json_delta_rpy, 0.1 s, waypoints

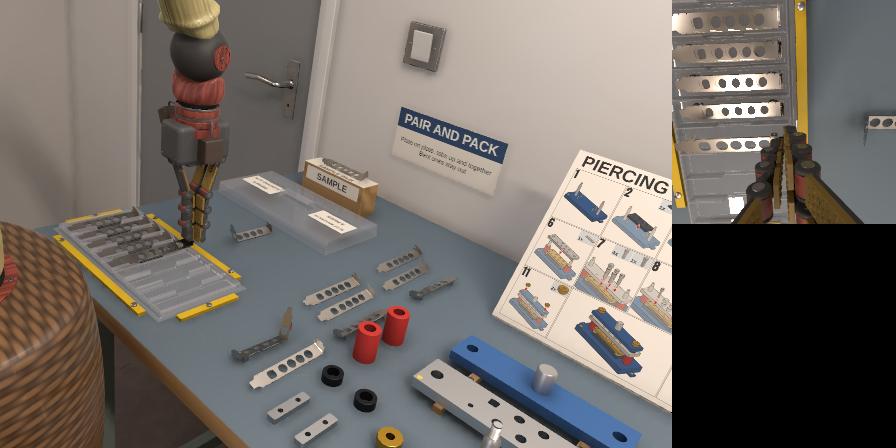R 421 97 55, 0 0 -100, 100 1 0, 0. Base. Camera -69 -593 485, 70 57 -42, 68 -72 16

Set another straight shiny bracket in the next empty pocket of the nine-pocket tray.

{"arm": {"position": {"x": 0.3, "y": -0.3, "z": -13.0}, "rotation": {"roll": -0.1, "pitch": 0.5, "yaw": 0.1}}, "base": {"forward": 0.8, "left": -0.7, "turn_left": 0.0}}
